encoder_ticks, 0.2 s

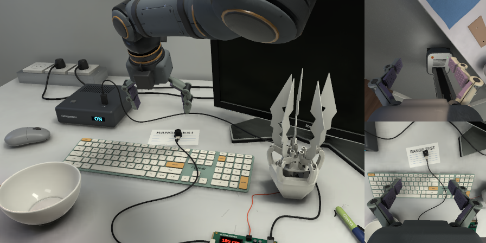R joints -16 49 99 30 -68 57, 416 -484 125, 25 -25 -94, -71 -70 0, 106. L joints 24 0 87 0 -111 0, 531 216 208, 0 0 -100, 0 -100 0, 106. Torso joints 829. Camera -230 -200 468, 78 -40 -47, -48 -87 -6
1862,2610,3176,2391,1279,2699,106,2320,2049,3035,2048,789,2048,106,829

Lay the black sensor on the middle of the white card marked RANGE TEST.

1858,2617,3182,2400,1274,2704,106,2320,2048,3035,2047,789,2048,106,829
